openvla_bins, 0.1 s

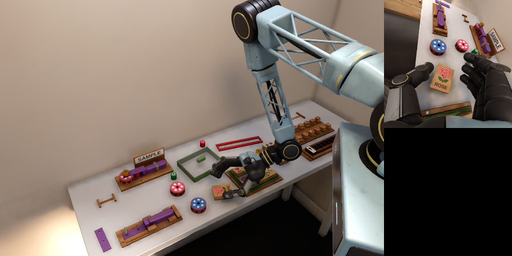R 117 210 1143, -82 52 24, -35 -79 51, 67, tips 0 -46 176, 30 44 178, 0 44 178, -30 44 178. Base. Camera 915, 0 -81 -59

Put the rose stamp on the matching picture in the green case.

128 134 132 128 128 127 107 128 128 128 128 128 128 128 128 128 128 128 128 128 128 128
